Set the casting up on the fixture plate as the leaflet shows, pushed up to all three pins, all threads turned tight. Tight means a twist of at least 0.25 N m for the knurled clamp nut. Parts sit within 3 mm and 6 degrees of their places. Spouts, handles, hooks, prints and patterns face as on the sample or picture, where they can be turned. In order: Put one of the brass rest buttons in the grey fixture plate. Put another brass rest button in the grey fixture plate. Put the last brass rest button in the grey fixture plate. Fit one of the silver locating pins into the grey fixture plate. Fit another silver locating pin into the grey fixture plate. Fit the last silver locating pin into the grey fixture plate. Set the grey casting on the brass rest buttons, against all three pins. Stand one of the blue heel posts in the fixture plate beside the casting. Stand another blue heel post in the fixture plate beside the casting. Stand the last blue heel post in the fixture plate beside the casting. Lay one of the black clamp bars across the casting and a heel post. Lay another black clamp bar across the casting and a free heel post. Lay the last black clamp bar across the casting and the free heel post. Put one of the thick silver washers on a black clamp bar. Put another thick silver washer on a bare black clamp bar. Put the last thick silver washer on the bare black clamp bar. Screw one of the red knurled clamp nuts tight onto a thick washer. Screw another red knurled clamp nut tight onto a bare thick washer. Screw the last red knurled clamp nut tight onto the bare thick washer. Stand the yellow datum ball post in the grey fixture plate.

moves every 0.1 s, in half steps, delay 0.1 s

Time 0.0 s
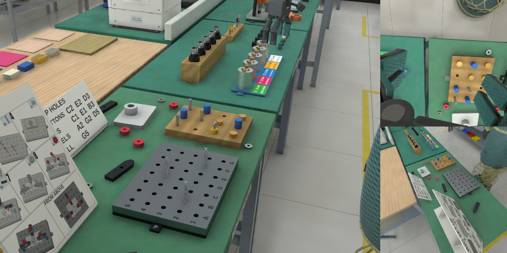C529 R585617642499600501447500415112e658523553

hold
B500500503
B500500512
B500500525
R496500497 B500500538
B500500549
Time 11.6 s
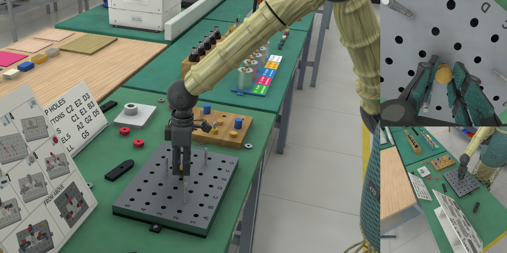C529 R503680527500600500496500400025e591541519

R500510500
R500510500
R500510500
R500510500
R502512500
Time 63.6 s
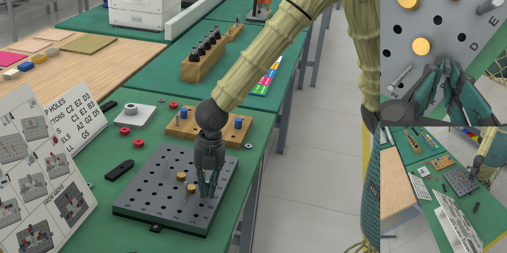C529 R521682504499600501600501496012e599535523

R502514500498500498510
R502504500498500498509
R500500500
hold
R500496498
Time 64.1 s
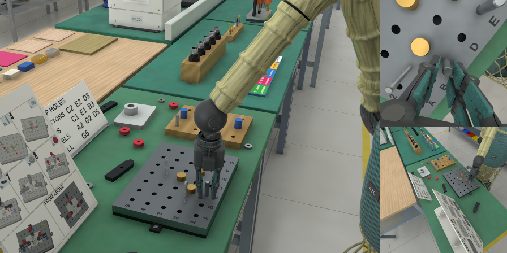C529 R521683504500600501600500496022e599535524

R498498498
R500492500
R502480500
R500466500
R500458500
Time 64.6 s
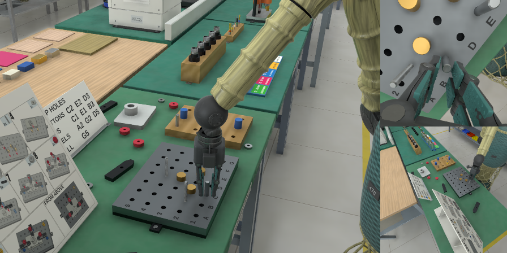C529 R521680504500600500600500496021e600534525

R499460506
R496468515500502500500
R494476527e512492514
R490480537500504500508e507492517
R488482549500508500500e504492523
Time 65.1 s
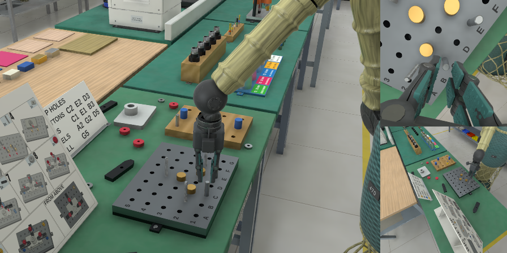C529 R520671508500600500600500495021e605531528

R485484558500514500500e500494524
R480486574500518500500e498496528
R478486586500522500500e495496532
R476488598500526500500e493498533
R473492605502528500500
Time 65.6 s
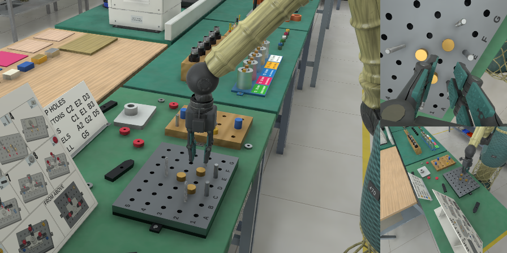C529 R515666527500600499598500479029e605529536

R473494607502528500500
R473496605502528500500
R473496609502530500500
R473498609502528500500e477510531
R473500607500528500500e475512530
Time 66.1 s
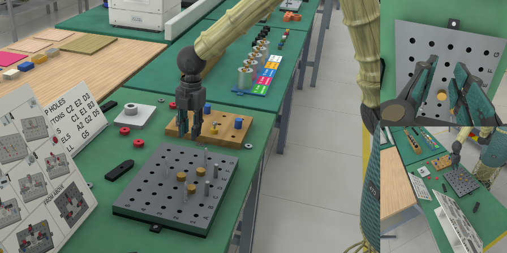C529 R508665557500600500589500453029e601530547

R473500605502528500500
R473500605502528500500
R473502607502528500500
R474504603502528500500
R474506597502526500500
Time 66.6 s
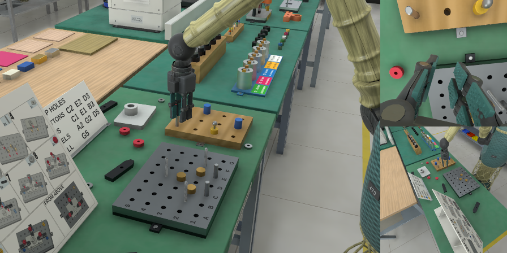C529 R500665587500600500573499432029e593534558

R479510584502522500500e469522530
R481512570502516500500e472520524
R485514554502510500500e476518523
R489516541e482514522
R493518529500502502500e485514518
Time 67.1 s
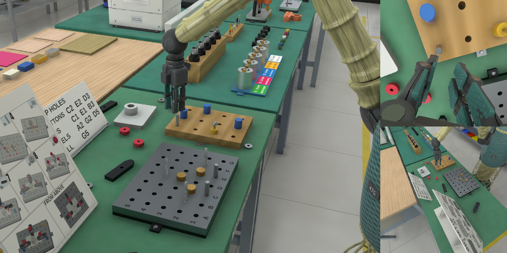C529 R495668607500600500562500421029e585540567

R497518518e488510512
R499510506e493506505
R500502500e498502500
Re498500498
hold
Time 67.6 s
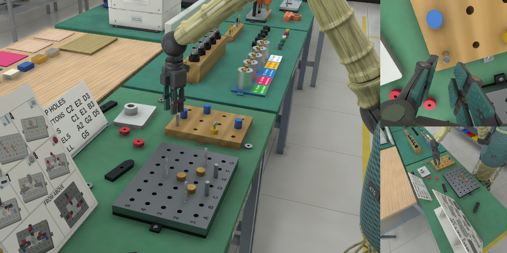C529 R494672610500600500561500421029e583542570

R500502498
R502512498
R502522498
R502536500
R502546500
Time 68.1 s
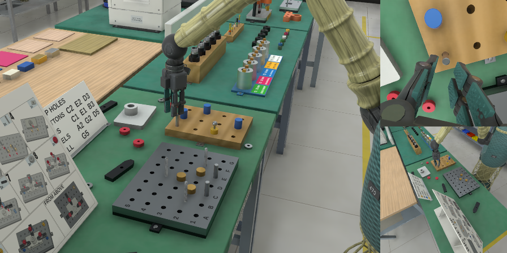C529 R495675610500600500561500421029e582543570

R500542500
R500528500
R502514498
hold
hold
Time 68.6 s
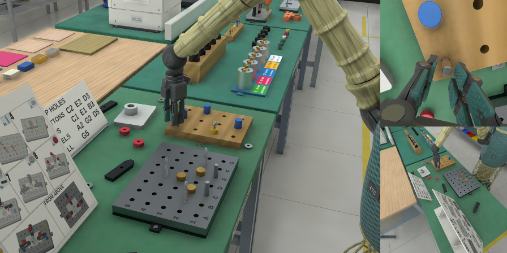C529 R495683610500600500561500421029e577546572

R500498500500500500478
hold
hold
hold
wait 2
R500500498500500500504
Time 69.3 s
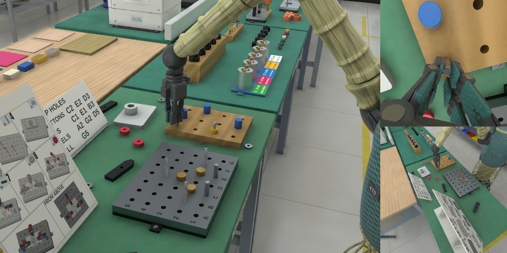C529 R495683610500600500561500421012e577546573

R500496498
R500492500
R500478500
R500464500
R500452498
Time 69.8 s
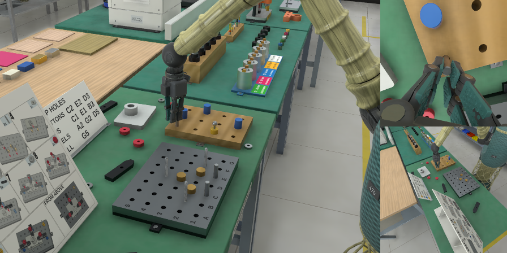C529 R495680610500600499561500421012e579545572

R501448494
R500454488
R501462482
R500466474
R499468465500502498500
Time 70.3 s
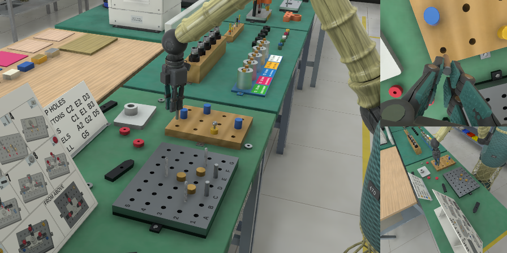C529 R495668608500600500561500421012e584541569

R499472455
R498474449500502500500e511490455
R500476439500504500500e512490449
R499478431
R498480425500502500500
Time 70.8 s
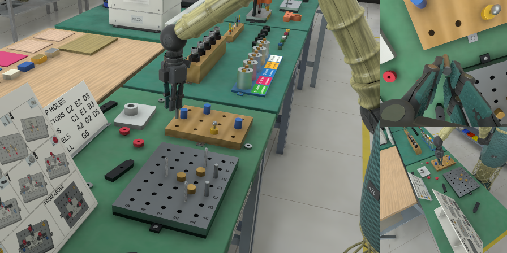C529 R494661594500600500559500419012e588538559

R499482419500504500500
R498484409500506500500
R498486400500506500500e513498431
R497488390500504500500e514500427
R497488388500504500500e513502429
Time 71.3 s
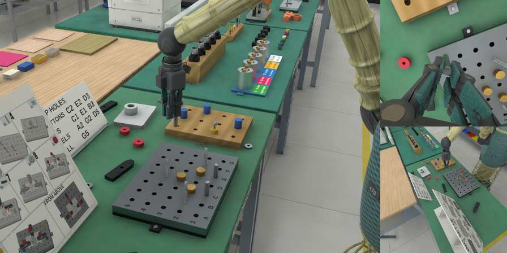C529 R494657569500600501556501417012e592536543

R497490388498504500500e513504431
R497492394498506500500
R498496400
R499498407500504500500
R499502417500504500500
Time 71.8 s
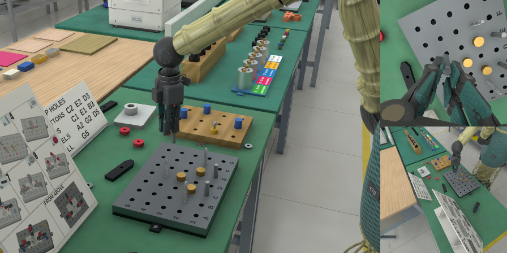C529 R493655540500600500552500415012e595537524

R498504421498504500500e504502488
R498508423498504500500e497496516
R497510429500504500500e495500507
R498514435e492506497
R500518437500502500500e489506504
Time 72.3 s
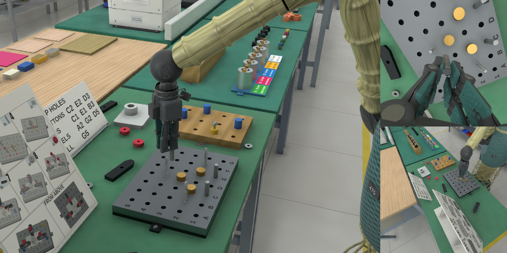C529 R492657519500600501549500413012e596538519

R499524445498504500500e488508498
R497528453e484510499
R498532459e480510509
R499534465500502502500e481510503
R502538476
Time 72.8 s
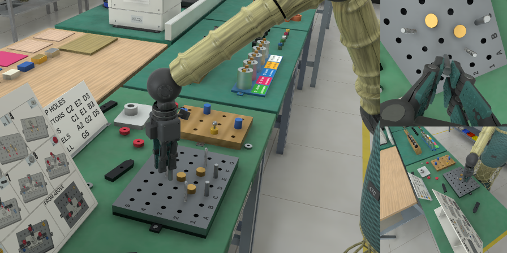C529 R492665506500600500547500412012e592541519

R501542482
R500538488
R499532494
R500518498
hold
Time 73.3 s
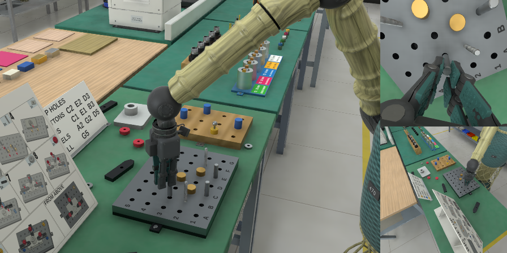C529 R492675502500600500547500411012e587544517

hold
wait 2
R500500500
R502502500
R502504500
R500508500
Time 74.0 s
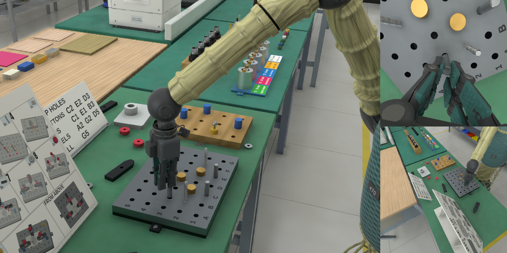C529 R492675502500600500547500412012e587545517

R500510500
R500510500
R502510500
R502512500
R500514498
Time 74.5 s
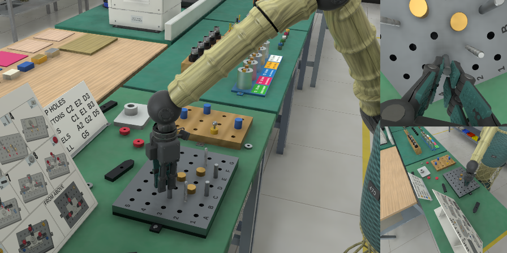C529 R492677502500600500547500412012e586546517

R500516498
R502516500
R502518500
R502518500
R500518498
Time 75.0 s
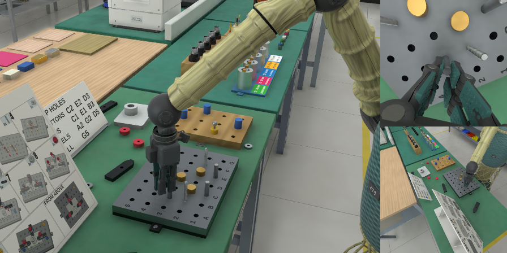C529 R492680502499600500547500412012e584547517

R500518498
R502518498
R502514500
hold
hold
